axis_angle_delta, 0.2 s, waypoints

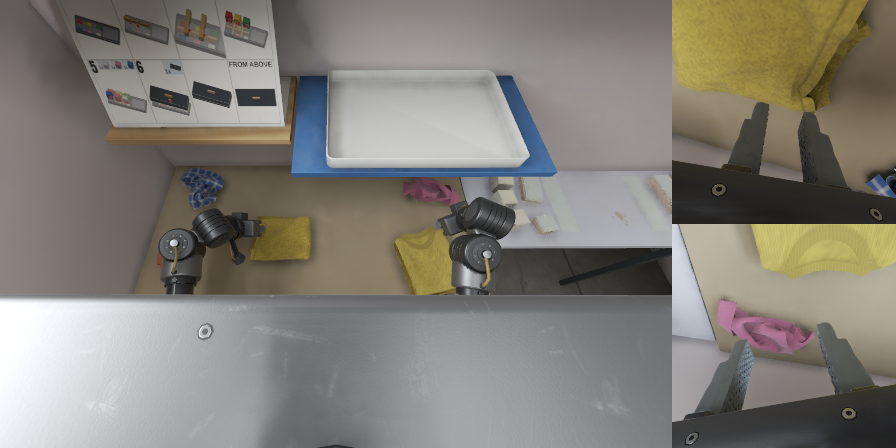R 449 -330 953, 43 -6 -90, -30 93 -21, 55. L 458 256 874, 41 -17 -89, 7 99 -16, 26. Base. Head 0 64. Camera 112 0 1616, 44 0 -90, 0 -100 0

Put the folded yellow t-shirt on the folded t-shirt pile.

right position: 0.7 8.1 -3.3; rotation: 0.77 -0.16 -0.62 9.5
left position: 0.0 -0.1 0.1
base: 0.0 0.0 0.1
head: 0.0 -0.1
